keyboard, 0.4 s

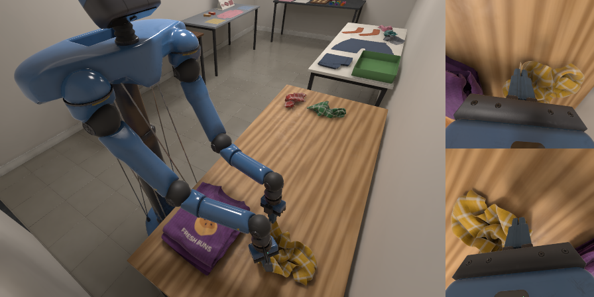R 132 919 328, 17 97 -19, -95 10 -31, 2. L 187 922 518, 7 99 -15, 74 -15 -66, 3. Base. Camera 1798, -3 68 73, 100 4 0

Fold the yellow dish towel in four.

R> a7 r29 w1 i2 e11 l3 x2 L> d27 r29 w14 k1 q2 l3 x3
